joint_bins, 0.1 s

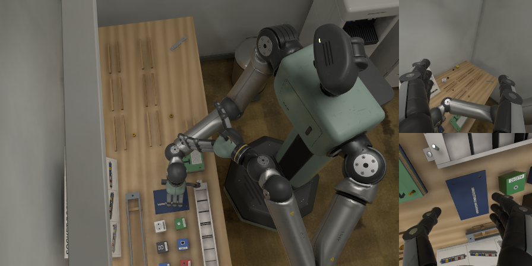R joints 22 -3 -11 73 -58 -87 9, 567 -71 82, 12 4 -99, 49 87 10, 98, tips 0 -58 145, 23 57 147, 0 57 147, -23 57 147. L joints 73 36 -50 138 -50 -18 -160, 423 -106 622, 31 -92 -24, -94 -33 4, 126, tips 0 76 145, 23 -74 147, 0 -74 147, -23 -74 147. Torso joints 906. Base. Camera 626 278 1758, -15 -30 -94, -88 47 -1

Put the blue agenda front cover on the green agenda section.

139 128 122 108 131 133 119 194 128 126 127 128 129 128 128 129 128 128 129 128 128 128 128 129 128 127 129 255 128 128 128 128 128 128 128 128 128 128 128 128 128 128 128 128
